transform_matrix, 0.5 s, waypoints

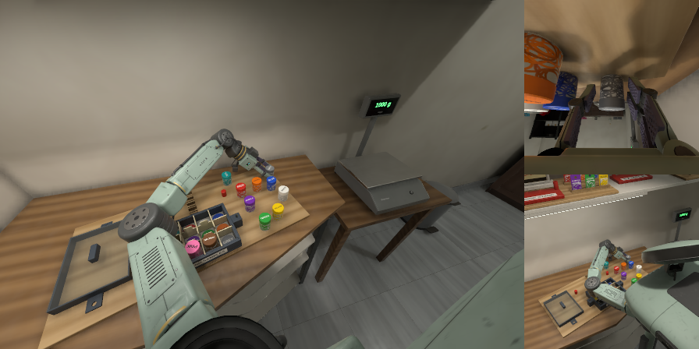R 768 -327 863, -21 -68 -71, 96 -29 0, 52. Base. Camera 232 -38 1355, 69 -34 -64, -44 -90 0
matrix: 0.205 0.957 -0.205 0.768 0.676 -0.290 -0.677 -0.327 -0.708 0.000 -0.707 0.863; gripper: 0.052
base: 0.000 0.000 0.000

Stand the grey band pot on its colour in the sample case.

matrix: 0.206 0.958 -0.200 0.768 0.681 -0.287 -0.674 -0.327 -0.703 0.002 -0.711 0.885; gripper: 0.050
